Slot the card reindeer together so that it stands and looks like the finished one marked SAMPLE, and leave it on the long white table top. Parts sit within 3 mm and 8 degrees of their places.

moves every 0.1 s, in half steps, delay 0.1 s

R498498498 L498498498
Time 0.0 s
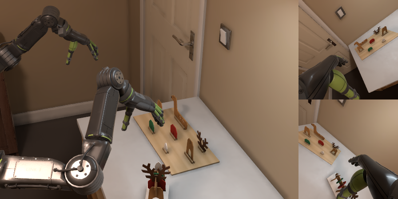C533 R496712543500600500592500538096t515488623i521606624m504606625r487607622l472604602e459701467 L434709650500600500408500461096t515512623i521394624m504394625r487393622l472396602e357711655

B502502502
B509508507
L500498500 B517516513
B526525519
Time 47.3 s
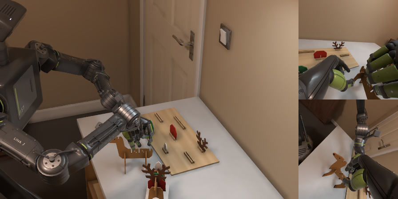C533 R488752570523597504486499599022t515528624i521565625m504565625r488566622l472568609e428721494 L499767595518566427403499475012t515472625i515434625m507456574r490460566l478461559e437740696

R489478423522528497500 L506484594530482509500e494446540
R490496419522528499500 L510488595532480511500
R489508423520526499500 L512492595532480511500
R489526433518524497500 L514494599530482509500
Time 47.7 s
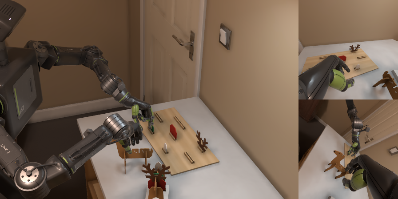C533 R486748554526595514507483598022t515528624i521565625m504565625r488566622l472568609e414725480 L501765617522581446408499461012t515472625i515434625m507456574r490460566l478461559e436730704

R490538448516520497500 L512498599528484507500
R493526472 L509504576520488505500
R498508492502504500500 L506510546510492504500
R500500500 L503508522504496502500
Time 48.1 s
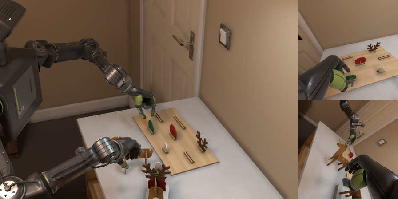C533 R485753545530593520517474595022t515528624i521565625m504565625r488566622l472568609e405729476 L503765635523590462412502452012t515472625i515434625m507456574r490460566l478461559e432726708

hold
hold
hold
hold
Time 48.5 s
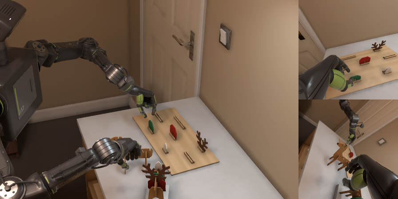C533 R485754545530593520518474595022t515528624i521565625m504565625r488566622l472568609e405729476 L504766637523590464413502451012t515472625i515434625m507456574r490460566l478461559e432725709

hold
L498498498
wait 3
L500514500
L502528500e502506496
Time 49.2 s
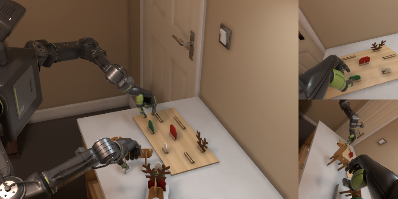C533 R485754545530593519518474595022t515528624i521565625m504565625r488566622l472568609e405729476 L504767637523590463413502451012t515472625i515434625m507456574r490460566l478461559e432726708

L502532500e502506496
L500526500
L498520500
L498512500
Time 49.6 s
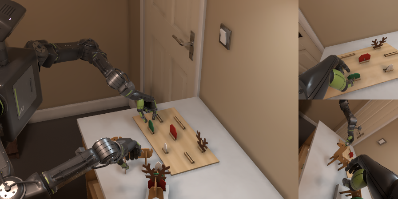C533 R485754545530593520518474595022t515528624i521565625m504565625r488566622l472568609e405729476 L504774637522590463413502451012t515472625i515434625m507456574r490460566l478461559e432728708

hold
L498500500
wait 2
Lt499495500i500504500
hold
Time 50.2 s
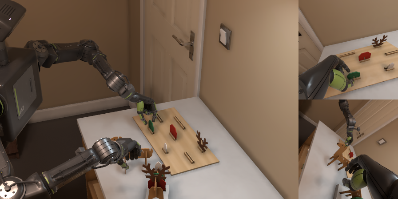C533 R485754545530593520518474595022t515528624i521565625m504565625r488566622l472568609e405729476 L504775637523590463413502451012t515472625i515434625m507456574r490460566l478461559e432728708

Lt500495500i500504500
Lt500495500i500504500
Lt500495500i500504500
Lt500495500i501505500
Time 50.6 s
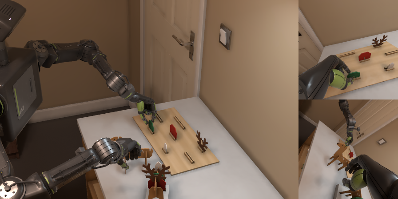C533 R485754545530593520518474595022t515528624i521565625m504565625r488566622l472568609e405729476 L504775637522590463413502451002t515465625i516440625m507456574r490460566l478461559e432728708

Lt500495500i500505500
Lt500495500i500505500
Lt500495500i501505500
Lt500498499i500502499
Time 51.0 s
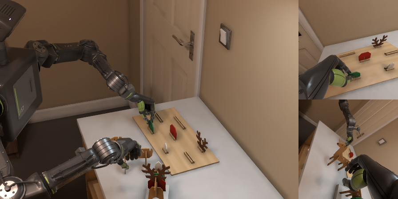C533 R485754545530593520518474595022t515528624i521565625m504565625r488566622l472568609e405729476 L504775637523590463413502451000t515460625i516445626m507456574r490460566l478461559e432728708

Lt501494498i501506498m500500499r500500499l501500499
Lt501493497m500500497r500500497l501500497
L498484500i501506498
L498458500500502500500m500500497r500500497l501500497
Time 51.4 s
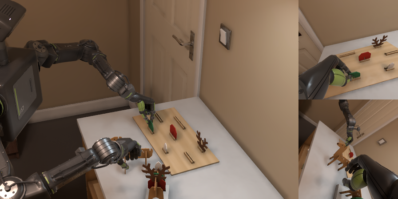C533 R485754545530593520518474595022t515528624i521565625m504565625r488566622l472568609e405729476 L504775637522590464413502451000t515459624i516445626m507456572r490460564l479461557e432728708

L497432488500504500500i501507498m500500497r500500497
L493414470502508500500i501506498m500500497l500499498
L488414445500514500500
L485428427500516500500m500500498r500499498l500499499e546488462
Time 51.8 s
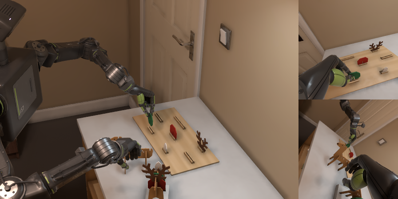C533 R485754545530593519518475595022t515528624i521565625m504565625r488566622l472568609e405729476 L504760633521590463411502455000t515459624i516446626m507456568r490460561l479460555e436724706

L484444411500516500500e554494448
L482456405500518500500e555500440
L480466401500518500500e555502430
L480476399500518500500e551504428
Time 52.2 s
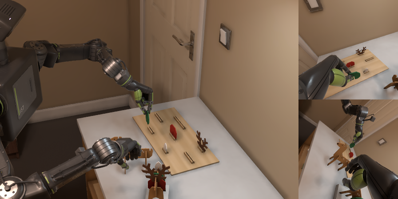C533 R485754545530593519518475595022t515528624i521565625m504565625r488566622l472568609e405729476 L500749613516590460406502467000t515459624i516446626m507456567r490459560l479460554e448723693

L480484399500518500500e547502422
L480490399500516500500
L480496403500514500500
L480504409500512500500
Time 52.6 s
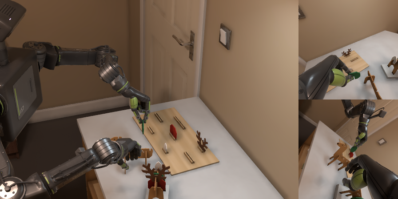C533 R485754545530594520518474595022t515528624i521565625m504565625r488566622l472568609e405729476 L496746591510591459402502479000t515459624i516446626m507456567r490459559l479460554e457725676

L485510429498508500500
L492516462498504498500
L495518488
L496508500500502500500
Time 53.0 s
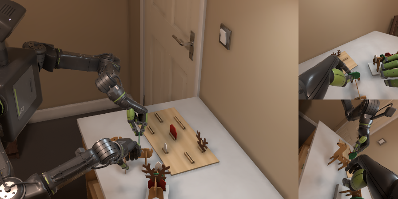C533 R485754544530593520518474595022t515528624i521565625m504565625r488566622l472568609e405729476 L494750578509591459401502484000t515459624i516446626m507456567r490459559l479460554e459727668

hold
hold
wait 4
L500498504
hold
